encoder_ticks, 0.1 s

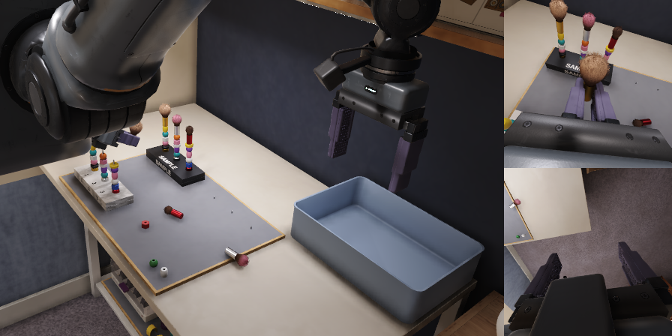R joints 3 132 6 126 -68 38 135, 344 -408 485, 0 0 -100, 0 -100 0, 94. L joints 41 77 -115 123 58 -40 -119, 389 383 166, 84 12 -52, 14 -99 0, 16. Torso joints 687. Base. Camera -151 -746 792, 57 66 -49, 78 -62 7
2077,3548,2116,3479,1271,2477,3580,94,2511,2927,742,3451,2713,1588,689,16,687,0,0,2048

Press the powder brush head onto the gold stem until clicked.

2076,3548,2115,3480,1272,2475,3580,94,2407,2917,738,3390,2913,1699,638,0,688,0,0,2048
